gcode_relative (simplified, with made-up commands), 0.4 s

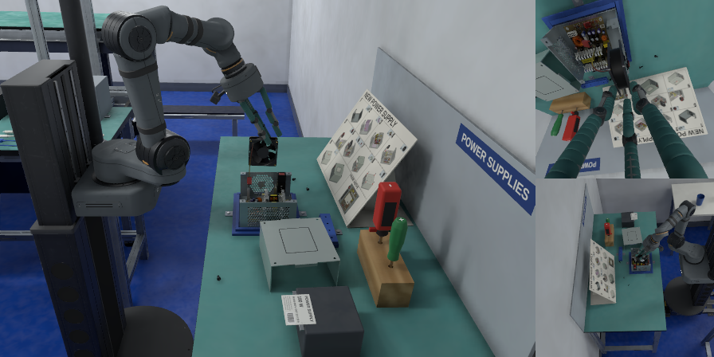R 471 40 216, 48 -1 -88, -43 87 -24, 29. Base. Camera 400 -1067 688, 5 87 -48, 100 -4 3

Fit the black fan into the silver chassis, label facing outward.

G91 G1 X-0.8 Y0.2 Z-24.1 A0.0 B0.0 C0.0 S19.7
